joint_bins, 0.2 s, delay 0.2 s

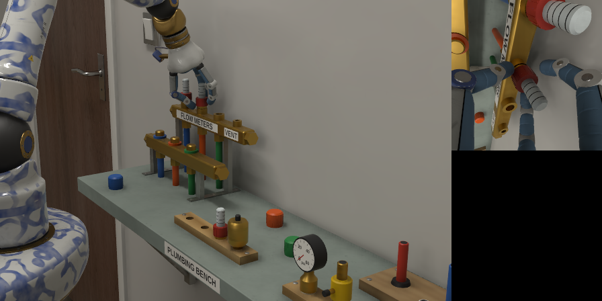R joints -20 27 -24 87 2 46 39, 641 -14 201, 37 -15 -92, 70 -60 39, 36, tips 0 -26 146, 24 12 147, -22 13 145. Torso joints 528. Base. Camera -685 -931 541, 81 52 -28, 54 -84 0

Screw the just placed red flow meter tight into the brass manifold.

143 126 148 129 118 127 50 67 128 128 128 128 128 128 128 128 128 128 128 128 128
